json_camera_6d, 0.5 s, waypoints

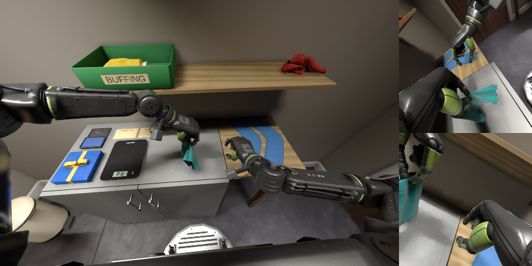R 120 71 567, -26 25 93, -7 -97 24, 17, tips 15 24 124, 15 69 125, 6 43 74, -10 40 66, -21 39 60. L -38 43 526, 0 66 75, -99 12 -11, 0, tips 16 -40 122, 17 -55 123, 7 -45 63, -10 -43 56, -22 -42 51. Base. Camera 1380, 0 -67 -74
{"right": {"position": [0.120, 0.071, 0.567], "rotation": [-0.963, 0.005, -0.270, -0.073, -0.967, 0.243], "gripper": 0.017, "thumb": [0.015, 0.024, 0.124], "index": [0.015, 0.069, 0.125], "middle": [0.006, 0.043, 0.074], "ring": [-0.010, 0.040, 0.066], "little": [-0.021, 0.039, 0.060]}, "left": {"position": [-0.038, 0.043, 0.526], "rotation": [0.159, 0.744, -0.649, -0.987, 0.117, -0.107], "gripper": 0.000, "thumb": [0.016, -0.040, 0.122], "index": [0.017, -0.055, 0.123], "middle": [0.007, -0.045, 0.063], "ring": [-0.010, -0.043, 0.056], "little": [-0.022, -0.042, 0.051]}, "base": [0.000, 0.000, 0.000]}

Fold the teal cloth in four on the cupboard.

{"right": {"position": [0.120, 0.071, 0.567], "rotation": [-0.963, 0.006, -0.269, -0.073, -0.967, 0.242], "gripper": 0.017, "thumb": [0.015, 0.024, 0.124], "index": [0.015, 0.069, 0.125], "middle": [0.006, 0.043, 0.074], "ring": [-0.010, 0.040, 0.066], "little": [-0.021, 0.039, 0.060]}, "left": {"position": [-0.048, 0.049, 0.537], "rotation": [0.122, 0.745, -0.656, -0.992, 0.099, -0.071], "gripper": 0.000, "thumb": [0.016, -0.045, 0.121], "index": [0.017, -0.051, 0.122], "middle": [0.007, -0.045, 0.063], "ring": [-0.011, -0.043, 0.056], "little": [-0.022, -0.041, 0.052]}, "base": [0.000, 0.000, 0.000]}
